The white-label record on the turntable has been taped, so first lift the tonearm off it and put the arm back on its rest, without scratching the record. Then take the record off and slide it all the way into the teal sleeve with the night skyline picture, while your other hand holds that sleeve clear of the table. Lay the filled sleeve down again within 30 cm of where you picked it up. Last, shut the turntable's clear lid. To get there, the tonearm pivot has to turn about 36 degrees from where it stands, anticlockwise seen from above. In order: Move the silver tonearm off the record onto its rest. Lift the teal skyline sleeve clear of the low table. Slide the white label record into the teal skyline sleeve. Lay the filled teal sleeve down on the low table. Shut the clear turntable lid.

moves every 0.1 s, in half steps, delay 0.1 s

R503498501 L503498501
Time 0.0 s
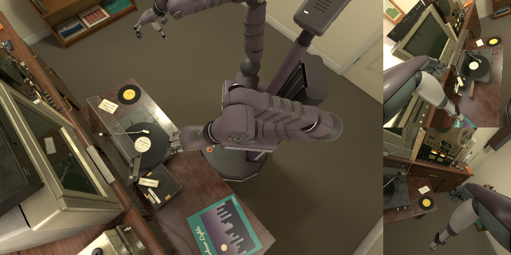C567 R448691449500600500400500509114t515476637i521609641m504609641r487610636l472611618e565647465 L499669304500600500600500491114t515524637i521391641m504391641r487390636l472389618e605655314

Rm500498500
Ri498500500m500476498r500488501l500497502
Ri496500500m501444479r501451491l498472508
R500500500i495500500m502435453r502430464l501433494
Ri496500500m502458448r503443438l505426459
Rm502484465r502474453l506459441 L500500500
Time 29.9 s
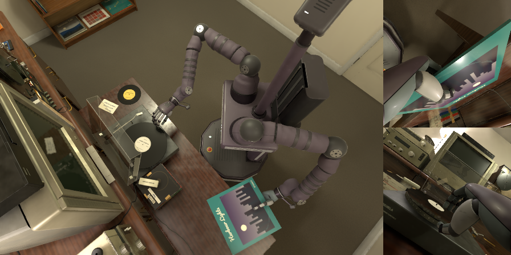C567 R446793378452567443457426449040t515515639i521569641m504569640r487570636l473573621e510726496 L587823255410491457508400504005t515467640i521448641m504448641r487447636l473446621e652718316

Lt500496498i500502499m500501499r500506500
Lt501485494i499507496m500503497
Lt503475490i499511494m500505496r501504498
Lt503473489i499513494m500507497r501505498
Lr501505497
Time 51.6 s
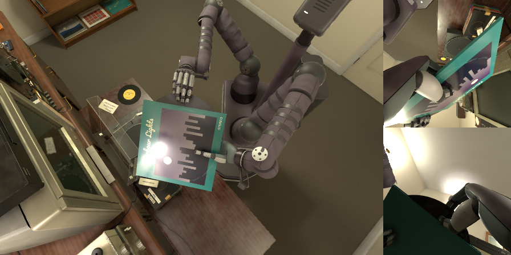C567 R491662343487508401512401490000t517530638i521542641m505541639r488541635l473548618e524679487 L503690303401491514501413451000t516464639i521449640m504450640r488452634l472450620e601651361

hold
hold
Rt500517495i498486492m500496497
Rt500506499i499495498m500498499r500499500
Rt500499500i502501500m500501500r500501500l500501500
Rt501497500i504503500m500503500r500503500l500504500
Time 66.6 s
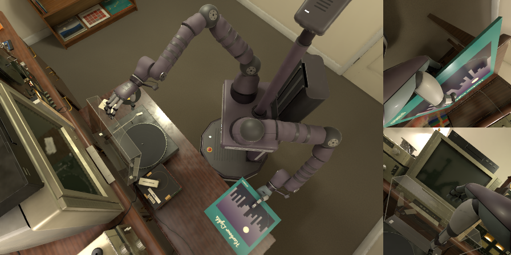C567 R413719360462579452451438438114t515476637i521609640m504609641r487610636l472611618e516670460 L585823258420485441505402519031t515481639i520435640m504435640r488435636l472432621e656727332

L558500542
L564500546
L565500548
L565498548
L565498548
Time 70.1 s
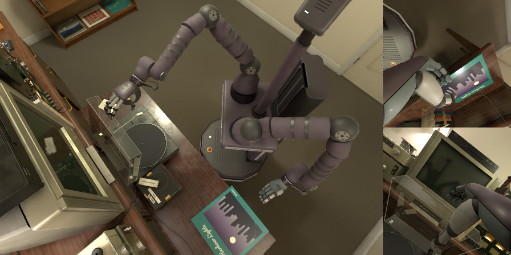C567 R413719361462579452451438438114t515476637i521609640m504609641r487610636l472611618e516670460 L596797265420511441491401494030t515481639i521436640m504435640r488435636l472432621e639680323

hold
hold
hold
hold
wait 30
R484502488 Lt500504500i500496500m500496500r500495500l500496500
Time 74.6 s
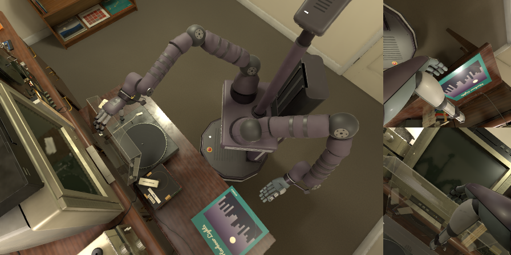C567 R397732347462579452451439438114t515476637i521609640m504609641r487610636l472611618e501686447 L597795266420510442491401494114t515525637i521390641m504391640r488390636l472391619e636676324

R537530534 Ll500499500
R550530548498494501500
R562536560498492501500 Ll500499500
R572544569498490501500i500498501
R576550572496488502500i500497501 L501498502
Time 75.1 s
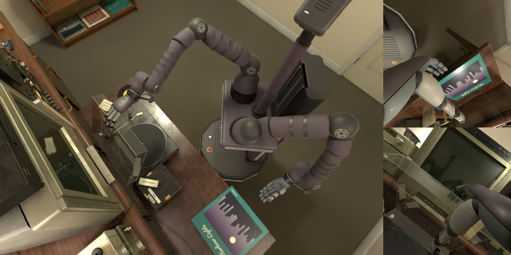C567 R406739355462578450454437437114t515476637i521612640m504609641r487610636l472612618e504683455 L597795266420510442492401494114t515525637i521390640m504391640r488390636l472389618e636676324

R576556572496488500500i499496501
R573560571496488500500 L501498502
R569564568496488500500i499496501
R566570565496488502500i499496501
R562576560496486502500
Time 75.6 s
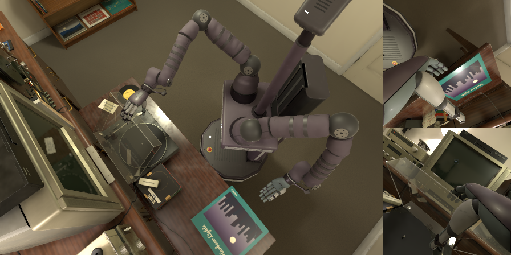C567 R421751369466576445460435435114t515476637i521611640m504609641r487610636l472611618e508688475 L597795266420510442492401494114t515525637i521390640m504391640r488390636l472391619e636676324

R558582557495486502500i500496501e517588589
R554586553495488502500i500496501e518602584
R551590550494488501500e521606576
R545594543496488500500e518610564
R540598541496488500500
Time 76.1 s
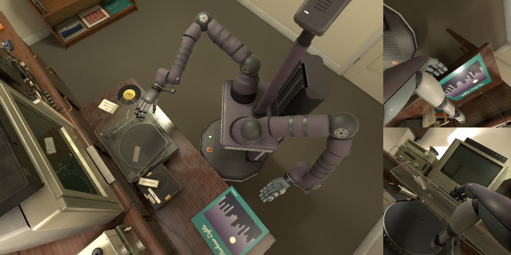C567 R433768380469574440467432434114t515476637i520608641m504609641r487610636l472611618e512705493 L597795266420510442492401494114t515525637i521390640m504391640r488390636l472391619e636676324

R535602535496488502500
R531602530496488502500i501499501
R526592524496490502500
R519576518496490502500i501499500
R512556512
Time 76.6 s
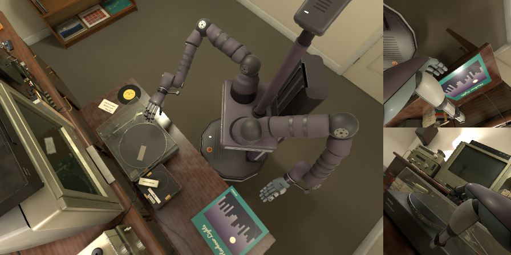C567 R440788387474572435473430434114t515476637i521608642m504609641r487610636l472611618e514720500 L597794266420510442492401494114t515525637i521390640m504391640r488390636l472391619e636676324

R505540507i500500499
R504532505500496500500
R502528505i500501500
R502524505
R502520504500498500500i500501500
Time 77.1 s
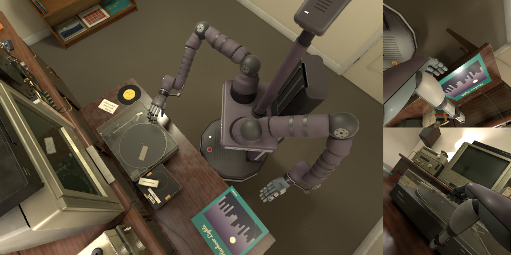C567 R441797389475571434475430433114t515476637i521609641m504609641r487610636l472611618e512724498 L597794266420510442492401494114t515525637i521390640m504391640r488390636l472391619e636676324

R503514501
hold
R500502500
R500500500500500500500e504506505
hold
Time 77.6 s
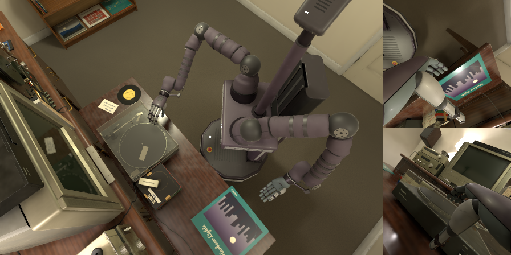C567 R441799389476571434476429433114t515476637i521610640m504610641r487610636l472611618e511726498 L597794266420510442492401494114t515525637i521390640m504391640r488390636l472391619e636676324

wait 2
Ri499499500
R500498500m500499500
R507484506i500499500
R517468514
R532440527
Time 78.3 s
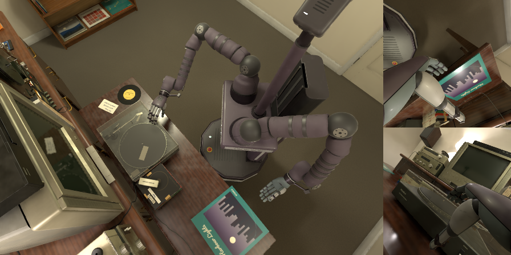C567 R442799389476571434476429433114t515476637i521609640m504610640r487610636l472611618e512726498 L597794266420510442492401494114t515525637i521390640m504391640r488390636l472391619e635676324

R543420538
R552404543e560412537
R552400543e569410537
R547414536e560424526
R536432528e549436516
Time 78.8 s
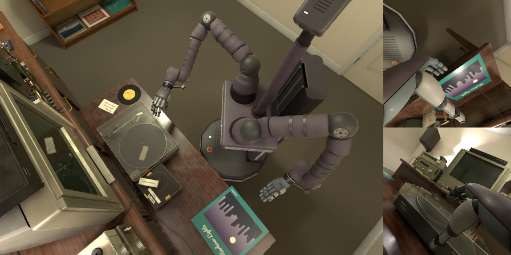C567 R450783396476571434476429433114t515476637i521609640m504609640r487610636l472611618e522711505 L597794266420510441492401494114t515525637i521390640m504391640r488390636l472391619e636676324

R523460516e528458505
R510480509
R503494503
hold
hold
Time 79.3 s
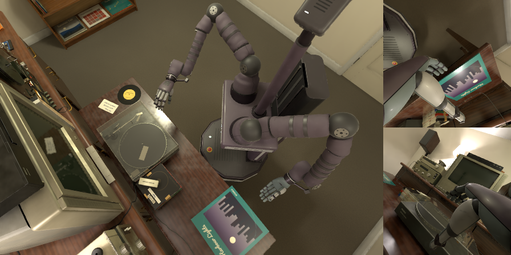C567 R455774400476571434476429433114t515476637i521609640m504609640r487610636l472611618e528703507 L597795266420510442492401494114t515525637i521390640m504391640r488390636l472391619e636676324

hold
hold
hold
R497500499
hold
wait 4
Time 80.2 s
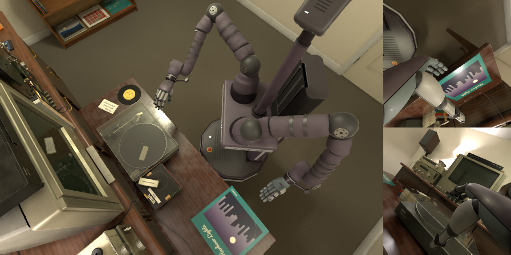C567 R455774400476571434476429433114t515476637i521609640m504609640r487610636l472611618e528703507 L597794266420510442492401494114t515525637i521390640m504391640r488390636l472391619e636676324

hold
hold
hold
hold
hold
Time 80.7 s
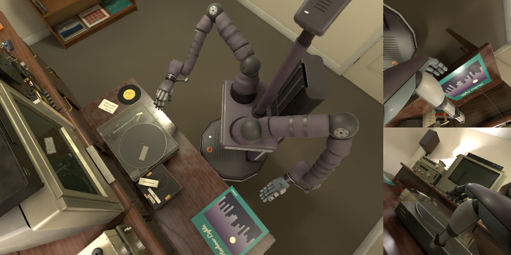C567 R455774400476571434476429433114t515476637i521609640m504609640r487610636l472611618e528703507 L597794266420510442492401494114t515525637i521390640m504391640r488390636l472391619e636676324

hold
hold
hold
hold
hold
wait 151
done
